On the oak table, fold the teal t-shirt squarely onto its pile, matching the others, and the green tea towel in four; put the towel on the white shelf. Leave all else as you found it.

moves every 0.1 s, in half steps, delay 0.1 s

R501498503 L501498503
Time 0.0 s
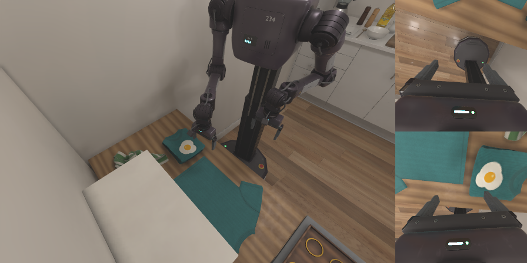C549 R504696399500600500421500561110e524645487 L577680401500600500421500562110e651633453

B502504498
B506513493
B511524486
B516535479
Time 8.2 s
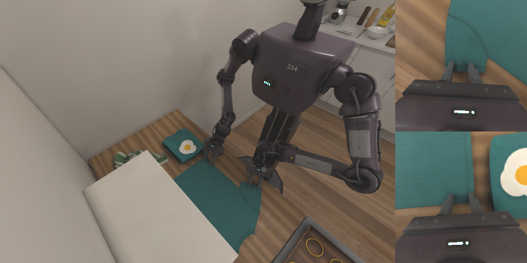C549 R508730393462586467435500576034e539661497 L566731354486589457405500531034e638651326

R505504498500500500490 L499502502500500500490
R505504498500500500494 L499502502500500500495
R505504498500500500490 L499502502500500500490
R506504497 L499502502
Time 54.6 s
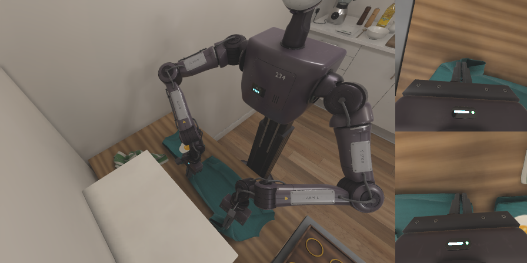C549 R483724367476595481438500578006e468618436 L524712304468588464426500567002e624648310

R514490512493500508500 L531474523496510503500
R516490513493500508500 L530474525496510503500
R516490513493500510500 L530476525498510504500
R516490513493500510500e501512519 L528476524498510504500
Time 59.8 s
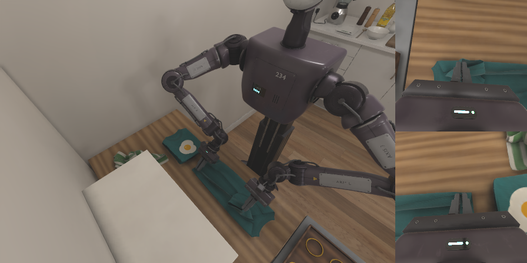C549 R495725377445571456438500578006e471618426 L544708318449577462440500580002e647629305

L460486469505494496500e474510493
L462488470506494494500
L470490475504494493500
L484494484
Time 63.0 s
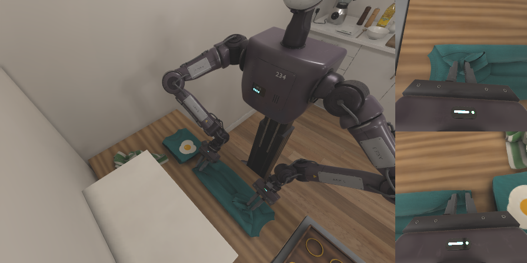C549 R496725378444570456438500578020e472617423 L554721325440571462446500584019e647634309

R509496512 L509496512
R509496512502500496500 L510492515501500498500
R509496512505500496500 L509492514503500495500
R512494511505500496500 L509492512504498493500
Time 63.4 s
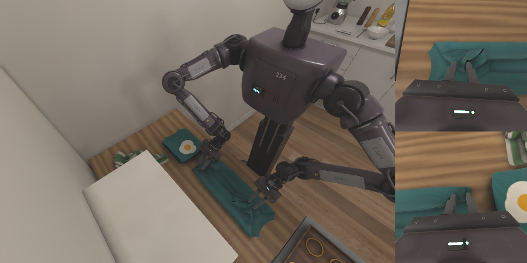C549 R498724380446572457438500578024e472617423 L557720328442572463446500584024e648634309

R512492511507500492500e485504544 L508488511505498491500
R510490510508500489500e484506564 L509488509507498490500
R511486513509500487500e488512577 L507486508509496487500
R510486510509500487500 L506486510508496486500
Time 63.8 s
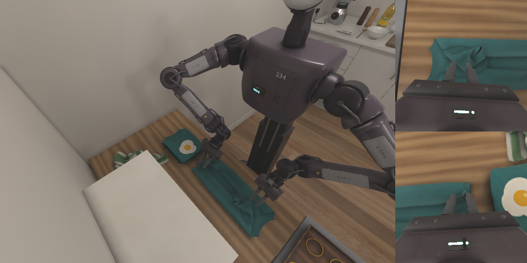C549 R500722382451578461438500578024e469618432 L559718329448578465444500583024e649631308

R505490507 L505490507505498491500
hold
R500498500500500500500
R500500500
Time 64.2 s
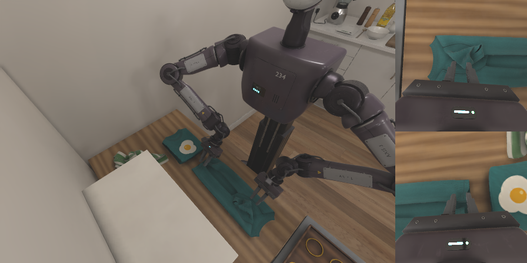C549 R501720384455582464438500578024e468620442 L559716330453582467443500582024e650629307

hold
hold
hold
L501500503
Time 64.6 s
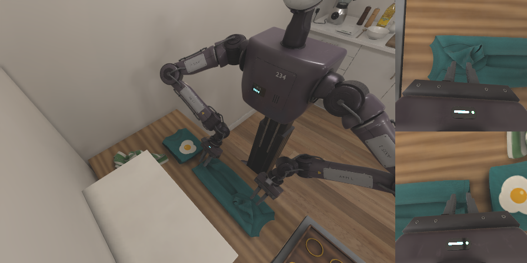C549 R501721383455582464438500578024e468620443 L559716330453582467443500582024e650629307

hold
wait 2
L483500498506496494504
L467500489508492489500
L461500484509492487505
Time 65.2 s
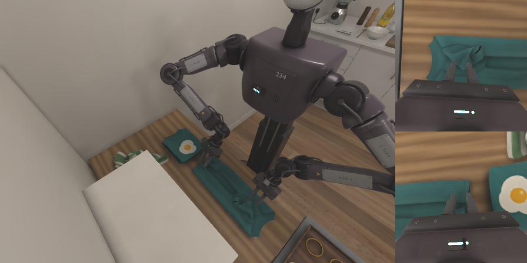C549 R501721383455582464438500578024e468620443 L556717329456584469441499581024e649629306

L466500484509494487500
L472500485509494487500e482544517
L474502486512494486500e472560526
L475504487513494484500e458566527
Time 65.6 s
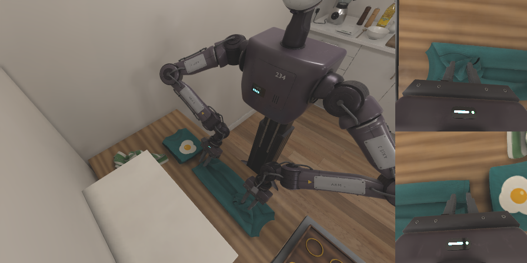C549 R501721383455582464438500578024e468620443 L548717325466590473437499578029e645634307

L475502487510496485500
L479504489510498485500
L483508489510498485500
L486514492509500487500
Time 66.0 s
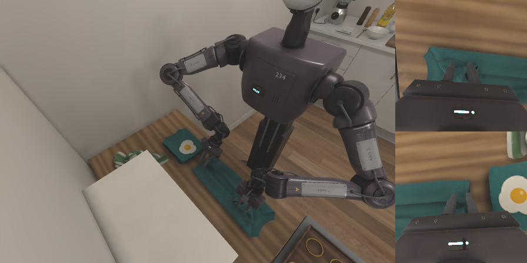C549 R501721383455582464438500578024e468620443 L543718322476595480435500576029e635646312

L488520493508500489500
L493522496507500490500
L498522499506500494500
L501524503505500496500
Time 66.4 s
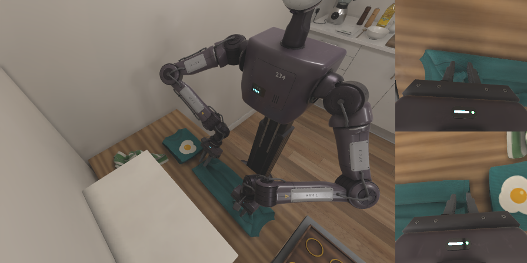C549 R501721383455582464438500578024e468620443 L540722320484598486434500575029e626651314

L503520504505500496500
L503516504
L507510508
L513502514
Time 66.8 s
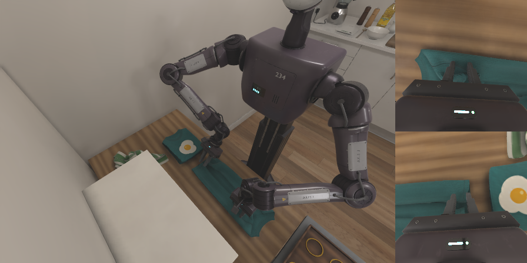C549 R501721383455582464438500578024e468620443 L540727321487598489434500575029e624652315

L518498517
L522500519
L521500520
L521500520
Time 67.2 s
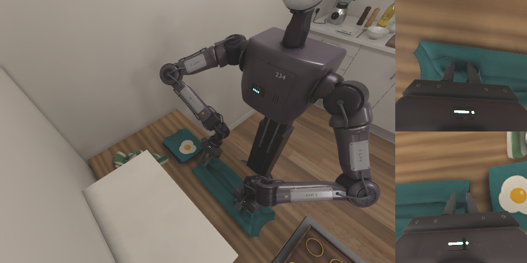C549 R501721384455582464438500578024e468620443 L544727324486598488434500575029e628652316

L521500520
L521498520
L523498521
L524498522
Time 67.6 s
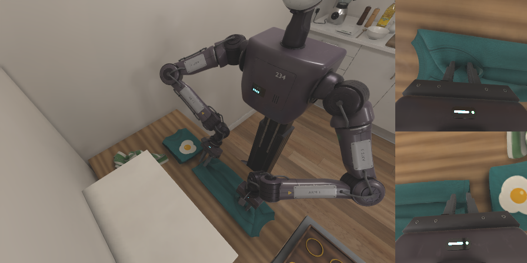C549 R501721383455582464438500578024e468620443 L549727329486598489434500575029e632652316

L524500522
L523500521
L524500522
L524498522
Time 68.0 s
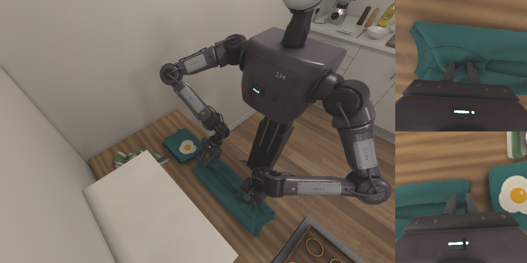C549 R501721383455582464438500578024e468620443 L554727333486598489434500575029e636650317

L523500521
L523500521
L521498520
L519500519e507492495
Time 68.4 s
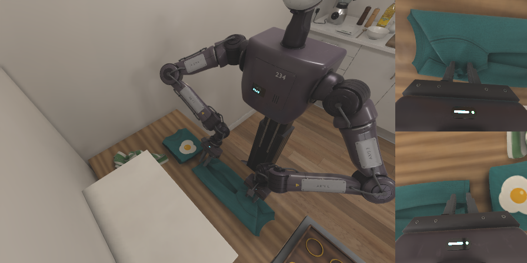C549 R501721383455582464438500578024e468620443 L559727338486598489434500575029e640649317

L517500518e506492497
L516498516e509494500
L516492516e508496502
L515484515e505498503
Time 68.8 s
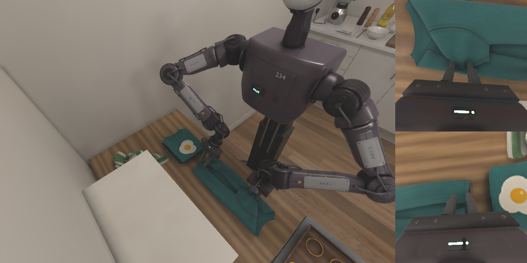C549 R501721383455582464438500578024e468620443 L563727341487598489434500575029e643647317

L513476514e504500505
L511472513e499504506
L507480508
hold
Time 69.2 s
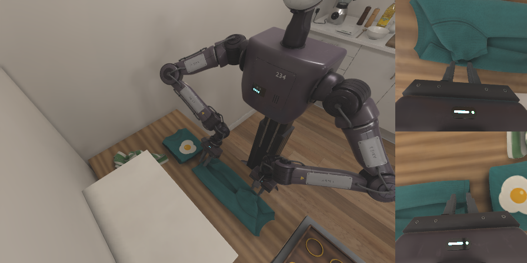C549 R501721383455582464438500578024e468620443 L565722344486598489434500575029e644647317

hold
hold
hold
L489500474501500498500
L479500443502500496500
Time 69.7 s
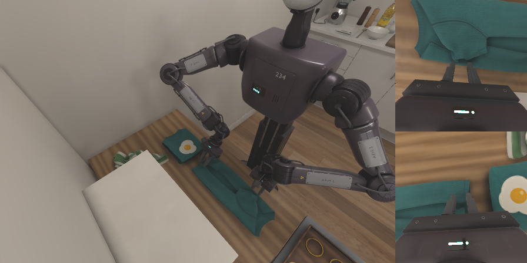C549 R501721383455582464438500578024e468620443 L565721344487598489435500576029e644647318

L475500432502500496500
L475500437502500496500
L477500442504500497500
L478500447504500497500e474488477
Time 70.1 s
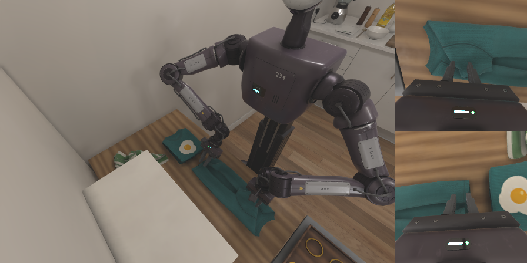C549 R501721383455582464438500578024e468620443 L559722329489599491434500575029e639647315

L482500454e472482471
L483500456501500498500e474488477
L485500465502500496500e475490480
L487500470502500496500e476486480
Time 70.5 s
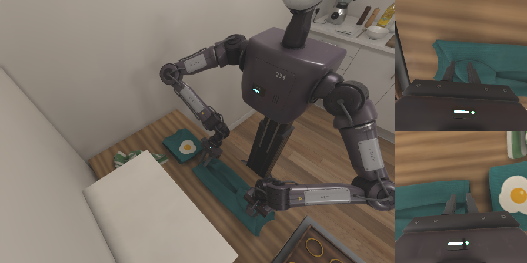C549 R501721383455582464438500578024e468620443 L555722318491599493434500575029e634644310

L490502476e479488484
L492502485501500498500e482494488
L492508489504500497500e481498492
L493516492504500497500e482498495
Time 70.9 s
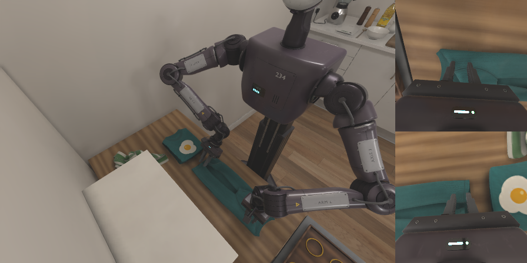C549 R501721383455582464438500578024e468620443 L552723313493600494434500576029e630642307

L497524494
L496526495501500498500
L497524496502500496500
L498516499
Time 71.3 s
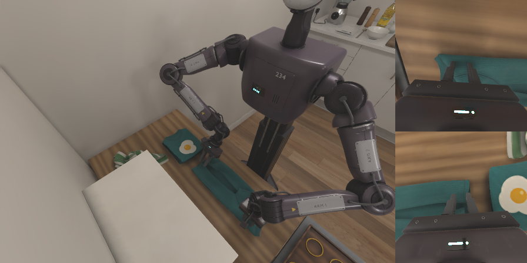C549 R501721383455582464438500578024e468620442 L551728312495600496434500575029e627642306

L499508502
L500502500
L498500499
L496498498
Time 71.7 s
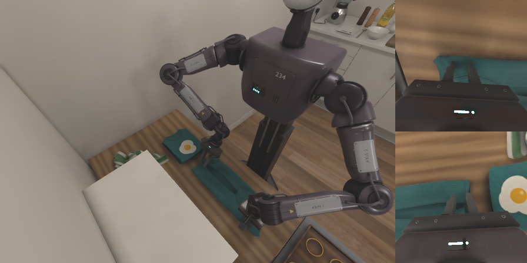C549 R501721383455582464438500578024e468620442 L550730311496600497435500576029e626643307

L496498498
L496498495
L494498494
L494498494
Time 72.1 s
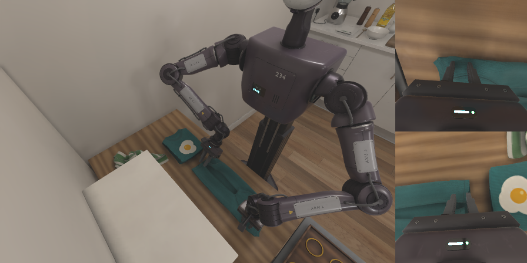C549 R501721383455582464438500578024e468620442 L549730310496600497434500575029e625644307

L492498493
L490498493
L489500492
L489500492
